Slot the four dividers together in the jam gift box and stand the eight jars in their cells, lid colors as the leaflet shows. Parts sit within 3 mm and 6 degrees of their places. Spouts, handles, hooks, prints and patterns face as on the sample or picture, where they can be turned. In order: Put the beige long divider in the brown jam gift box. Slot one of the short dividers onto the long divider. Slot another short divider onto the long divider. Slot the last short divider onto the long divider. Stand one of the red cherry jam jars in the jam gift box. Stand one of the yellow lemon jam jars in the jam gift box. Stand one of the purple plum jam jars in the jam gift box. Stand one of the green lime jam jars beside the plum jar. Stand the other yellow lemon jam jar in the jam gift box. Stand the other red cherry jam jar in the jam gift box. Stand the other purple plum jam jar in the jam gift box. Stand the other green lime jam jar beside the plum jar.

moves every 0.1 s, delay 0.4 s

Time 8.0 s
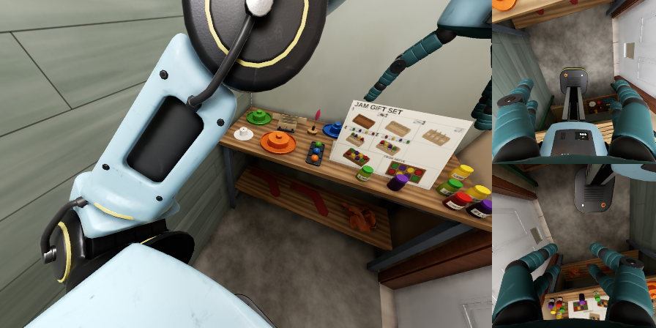C546 R579550234500600500423500564045t519469631i519530631m481530631r481470631e581505158 L569527311500600500577500436112t519566631i519434631m481434631r481566631e502505294 E540545

R499473500e500472500 L499473500e500472500
R499472500e500472500 L499472500e501472500
R499473500e500472500 L498473500e500472500
R499475500e500473500 L498474499e499471500
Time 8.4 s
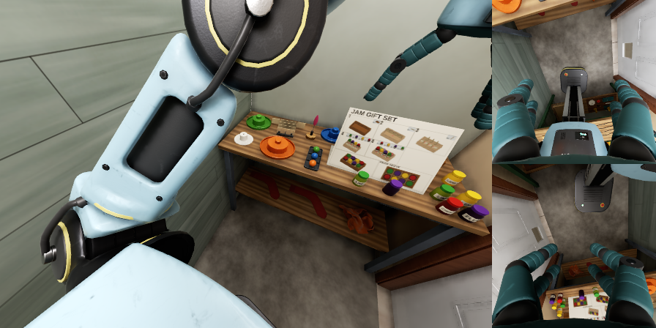C546 R579550234500600500423500564045t519469631i519530631m481530631r481470631e581505158 L569527312500600500577500436112t519566631i519434631m481434631r481566631e502505294 E540545

R498478499e501474499 L498478499e496470501
R498483499e501477499 L499482499e495472502
R498488499e501483499 L499488500e496480502
R499493500 L499493500
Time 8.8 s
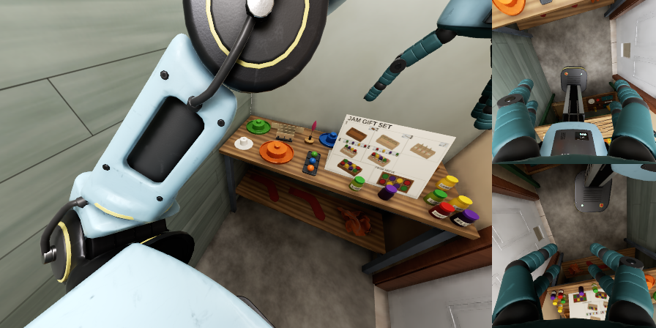C546 R579550234500600500423500564045t519469631i519530631m481530631r481470631e581505158 L568527312500600500577500436112t519566631i519434631m481434631r481566631e502505294 E540545

hold
hold
L498500499
hold
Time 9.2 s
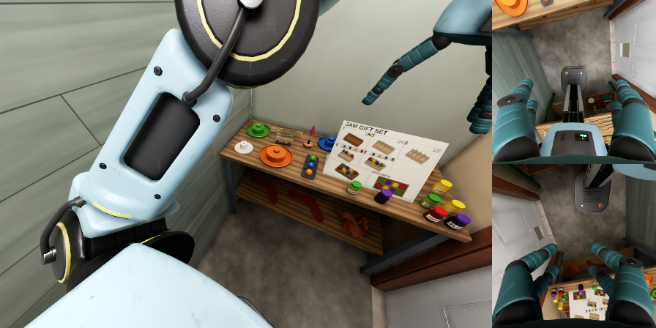C546 R579552234500600500423500564045t519469631i519530631m481530631r481470631e581506158 L569528312500600500577500436112t519566631i519434631m481434631r481566631e501504294 E540545

hold
hold
hold
B503500499
B508500497
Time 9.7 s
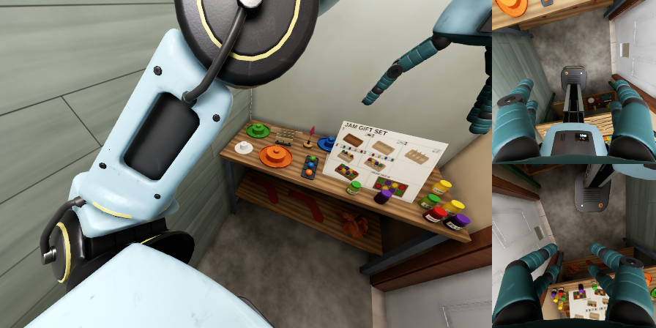C546 R579552234500600500423500564045t519469631i519530631m481530631r481470631e581505158 L569528312500600500577500436112t519566631i519434631m481434631r481566631e500504294 E540545

B513499495
B517499493
B522499492
R500501500 B526499491
